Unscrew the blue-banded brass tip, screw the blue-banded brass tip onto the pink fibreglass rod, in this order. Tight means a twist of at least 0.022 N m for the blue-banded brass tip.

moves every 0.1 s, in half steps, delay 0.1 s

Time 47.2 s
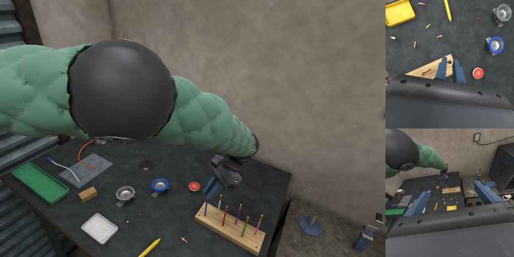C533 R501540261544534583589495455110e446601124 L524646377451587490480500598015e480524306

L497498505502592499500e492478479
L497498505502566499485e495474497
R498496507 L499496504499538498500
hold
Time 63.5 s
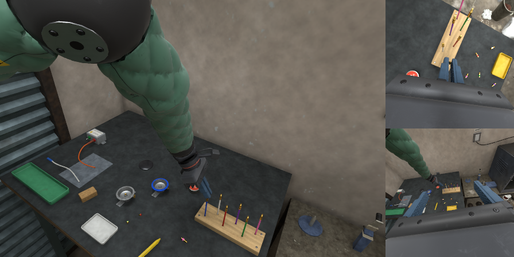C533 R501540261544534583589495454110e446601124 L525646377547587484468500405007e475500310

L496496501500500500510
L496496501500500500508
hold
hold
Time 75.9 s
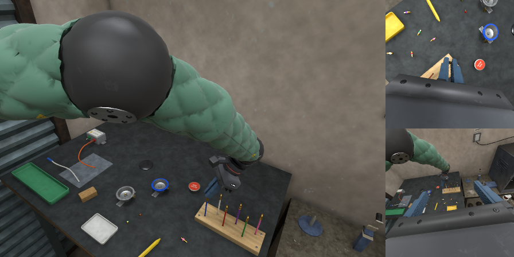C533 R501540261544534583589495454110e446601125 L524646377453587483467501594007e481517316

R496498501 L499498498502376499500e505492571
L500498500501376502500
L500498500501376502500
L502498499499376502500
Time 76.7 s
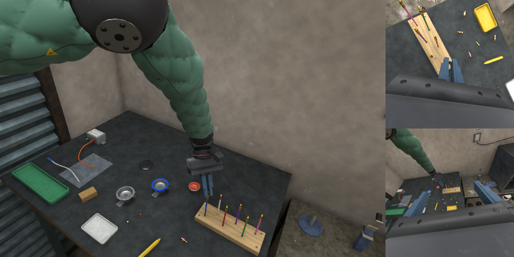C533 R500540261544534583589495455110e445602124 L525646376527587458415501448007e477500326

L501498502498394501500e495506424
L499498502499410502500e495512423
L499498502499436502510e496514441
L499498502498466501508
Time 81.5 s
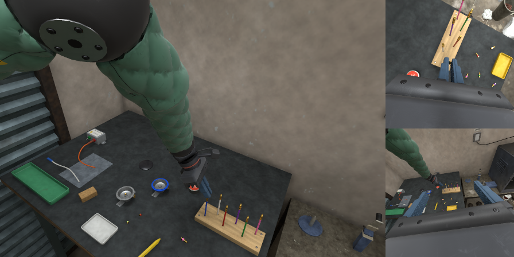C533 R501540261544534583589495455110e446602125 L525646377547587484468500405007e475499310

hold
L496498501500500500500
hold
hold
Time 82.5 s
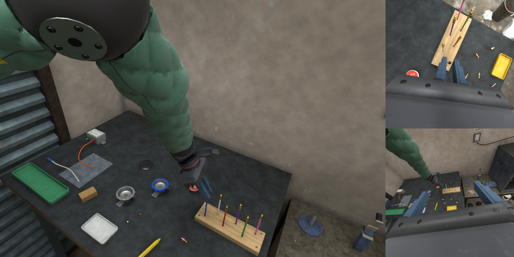C533 R500540261544534583589495455110e446601125 L525646377548587485469500405015e475499310

L500498500500534500500
L498500501498568501500
L497502503498596501500
L497500503500610500500e520550550
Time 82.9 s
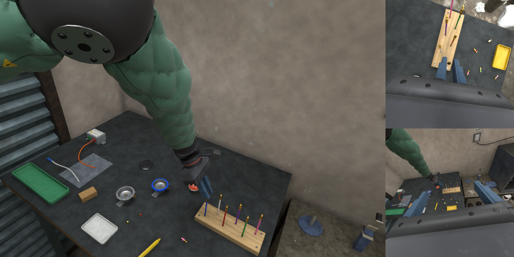C533 R500540261544534583589495454110e446602125 L525646376540587470440500420015e477503316

L494498500500620500500
L494496500500620500500
L493496498500622500500
L494496500500622500500e515566500
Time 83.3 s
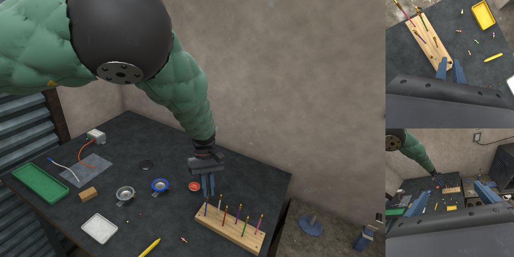C533 R501540261544534583589495454110e446602124 L525646376503587450400500495015e480513320

L492498502500620500500
L493498504500622500500
L495498504500624500500e504552462
L497498503500622500500
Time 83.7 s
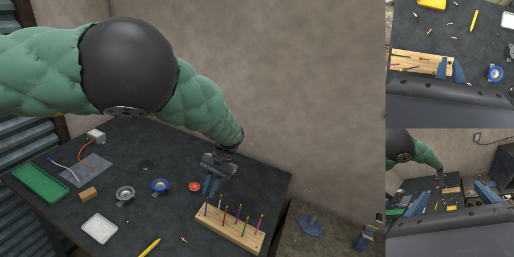C533 R501540261544534583589495454110e445601124 L524646376463587466433500574015e481522313

L497498505500618500500
L495498504500608500500e491504453
L495498504500592500500e492478479
L499496504500570500485e493468498
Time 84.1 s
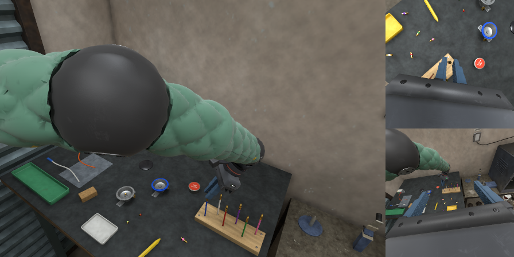C533 R501541260544534583589495455110e446601125 L523646377450587504508500600015e479519303

L499498504502538499500
hold
L499500502500502500500
L498500501500494500500
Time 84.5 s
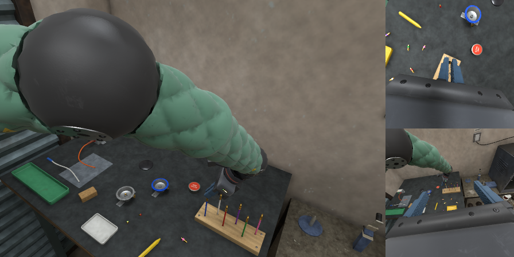C533 R500540261544534583589495454110e446601125 L524645377453586516532500595007e478516301

L496500501499466498500
L496500501499434498500
L496500501500404500500e518522580
L498500499500388500500
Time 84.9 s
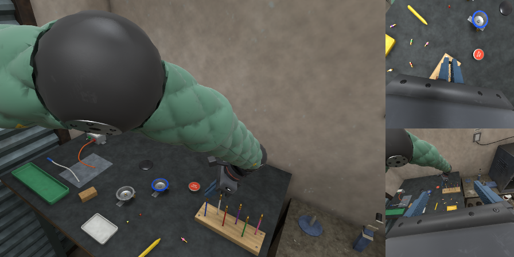C533 R501540261544534583589495455110e446601125 L524645377450587500501500600007e480517311

L498500499500380500500
L498500499502378499500e507498569
L499500498502378501500
L500500500501378502500
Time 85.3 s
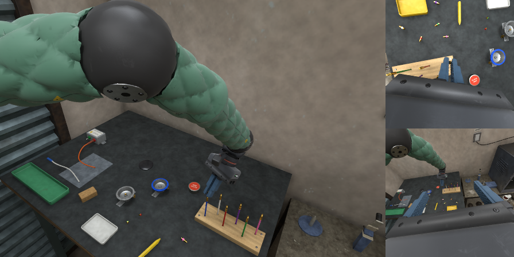C533 R500540261544534583589495454110e445601124 L524645376468587462425501566007e481512324

L502500499499376502500e495474533
L502500499499374502500
L502500499499374502500e490464503
L502500501499376502500
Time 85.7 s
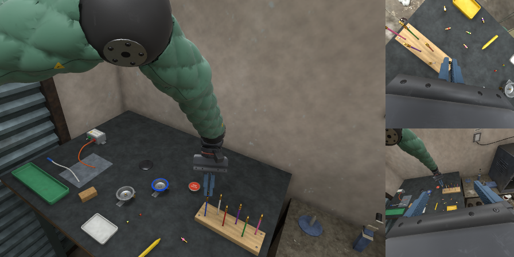C533 R500540261544534583589495455110e446602124 L525645376509587451401501483007e478502328

L501500502499382502500e492484450
L501500502499390502500e494504421
L501500502499408502500e496514418
L501500502498430501510e496514435
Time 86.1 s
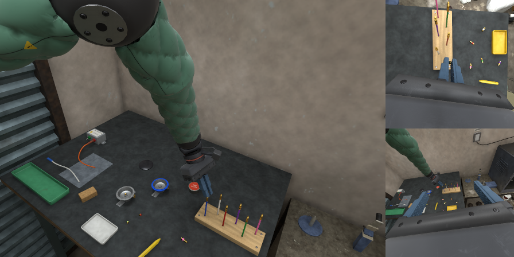C533 R500540261544534583589495454110e446602125 L525645376543587474446501416007e476499315

L499500502498462501508
hold
L497496503498498501500
L496496501498506501500
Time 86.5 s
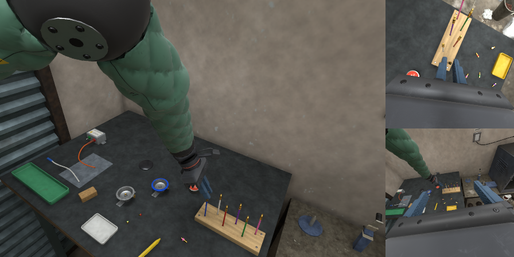C533 R501541261544534583589495455110e446602125 L525646377547587484468500405015e475499310

L498496499500532500500
L498496499500566500500
L498498499500596500500
R499498504 L496500501500612500500
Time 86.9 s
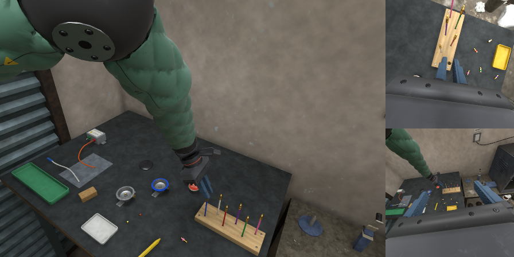C533 R500540260544534583589495454110e446602124 L525645376539587470439500421015e477503316

L494500502498618501500
L492498502498620501500e519562530
L492498500500622500500e516560518
L494496500499624498500e513562503
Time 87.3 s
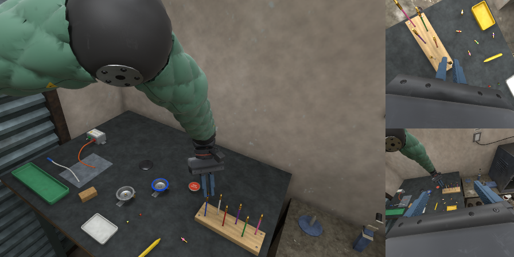C533 R501540261544534583589495455110e446601124 L525646376503587450400500494015e480513321

L494498500500622500500
L494496502500620500500
L494498502500624500500
L495498505500620500500e499540452
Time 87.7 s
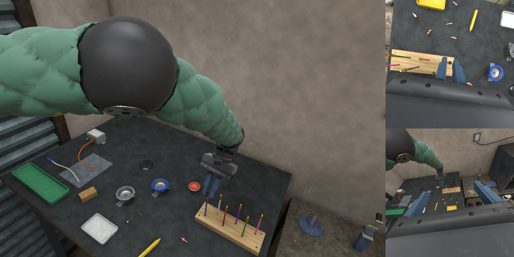C533 R501540261544534583589495454110e446601124 L524645376463587466432500574015e481522313

L497498505500618500500
L497498505500610500500e491504453
L495500504500592500500e492480477
L497496505502568499485e495474495
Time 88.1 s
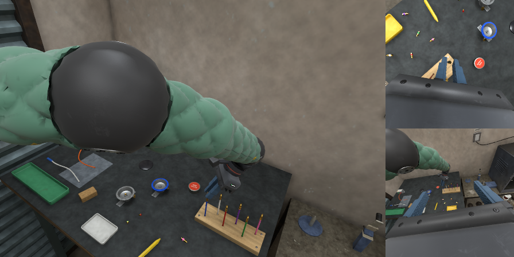C533 R501540261544534583589495455110e446601125 L524646377450586504508501600015e479519303

L499498504502540499500
hold
hold
L499500502498494499500
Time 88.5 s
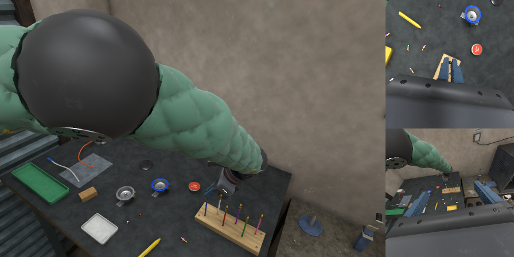C533 R500540261544534583589495454110e446602125 L524645377452586517533500595007e478516301

L498500501499466498500
L498500501499432498500
L498500499500404500500
L498500499500388500500e516514585
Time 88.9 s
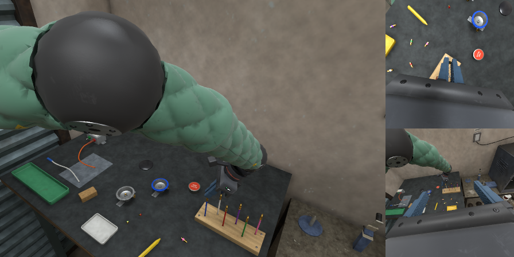C533 R501540261544534583589495455110e446602125 L524645377450587500501501600007e480517310

L498500499502380499500
L498500501502376499500
L499500498501374502500e502488560
L500500500501374502500
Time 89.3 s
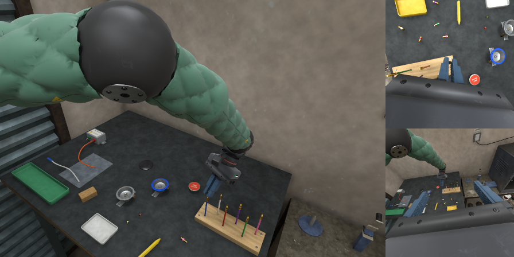C533 R500540261544534583589495454110e446601124 L524645376468587462425501567007e481513324

L502500499501374502500e495470533
L502500499501378502500
L502500499499376502500
L502500501499376502500
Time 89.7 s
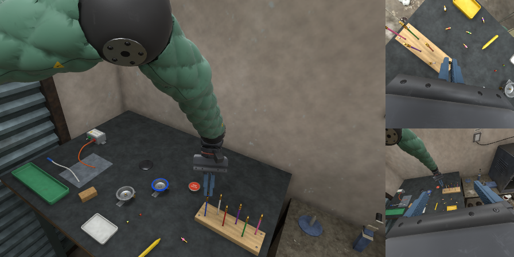C533 R500540261544534583589495455110e445602124 L525645376510587451402502483007e478502328

L501500502497382503500e492486450
L501500502499388502500e494500427
L501500502498408501500e495510423
L499500502498428501500e496514435
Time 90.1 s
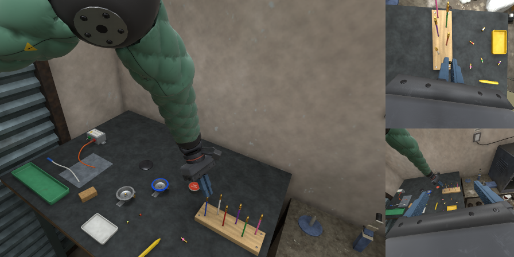C533 R501540261544534583589495454110e446602125 L525645376542587474446501416007e476499315

L499500502496460501500
hold
hold
hold
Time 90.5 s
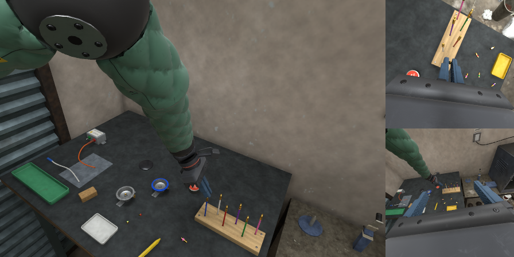C533 R501540261544534583589495455110e446601125 L525645377547587484468500405007e475499311

L496498501
hold
hold
hold
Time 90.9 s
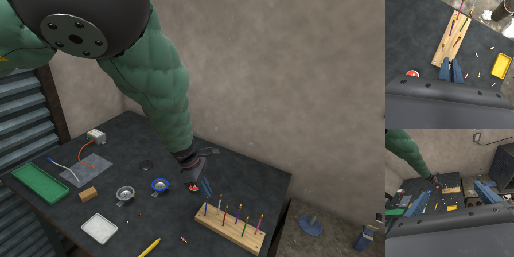C533 R501540261544534583589495454110e446601124 L525645377548587484468500405007e475499310

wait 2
L496498501500500500500
hold
L496498501500500500510
L496498501500500500508
hold
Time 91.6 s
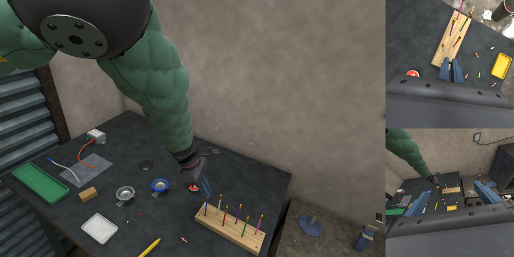C533 R501540261544534583589495455110e446601124 L525645377548586484468500405007e475499310

hold
L499496502
L499498502500522500500
L500500500500554500500
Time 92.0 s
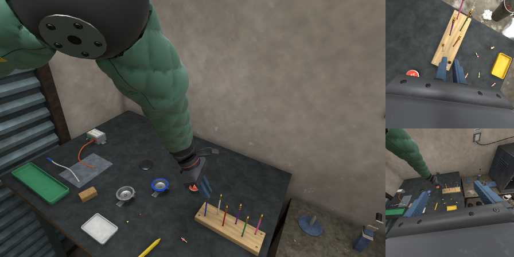C533 R500540261544534583589495455110e446601125 L525645376547587484467500406015e475499311

L500500500498584501500
L496500501498604501500e520546550
L494498502500618500500
L492498500500620500500
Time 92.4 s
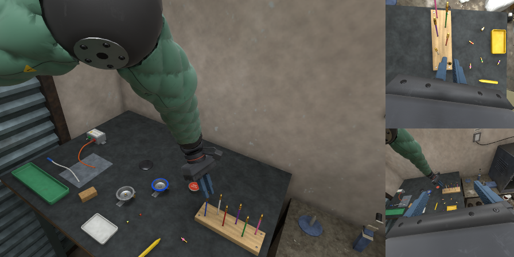C533 R501540261544534583589495454110e446601125 L525646376528587458417500444015e479506319

L494496500500622500500e518566518
L494496500500622500500
L494498500500624500500
L494498502500622500500e509560481
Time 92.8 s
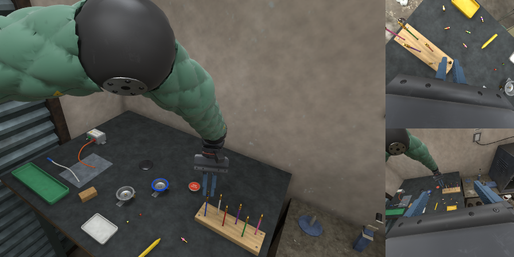C533 R501540261544534583589495454110e445601124 L524645376485587453405500530015e481517319

L495498504500620500500
L495498505500620500500
L495500504500622500500e495538437
L497498503500614500500e493518446
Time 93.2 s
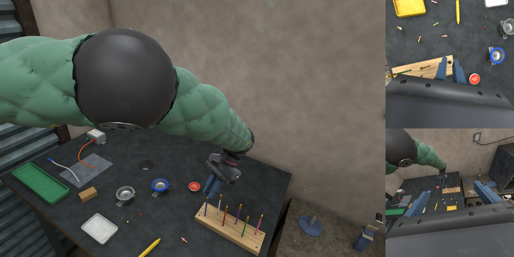C533 R501540261544534583589495455110e446601124 L524646377454587481462500593015e480523308

L497496505500600500500e493492469
L497498505500580500485e493474490
L497498505501550498500e499482502
hold
